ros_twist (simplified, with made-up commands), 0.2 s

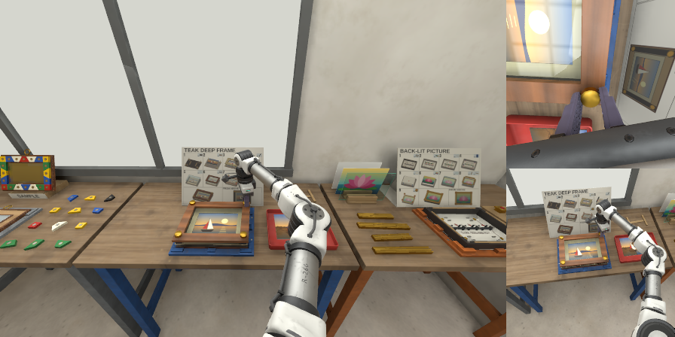R 888 41 70, 0 -1 -100, 96 28 -1, 26. Base. Camera 260 1 622, 86 1 -51, 1 -100 0

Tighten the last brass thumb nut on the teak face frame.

twist: {linear: {x: 0.004, y: -0.001, z: 0.000}, angular: {x: 0.00, y: -0.01, z: -2.15}}
gripper: {position: 0.021}
cmd_vel: {linear: {x: 0.000, y: 0.000}, angular: {z: 0.00}}
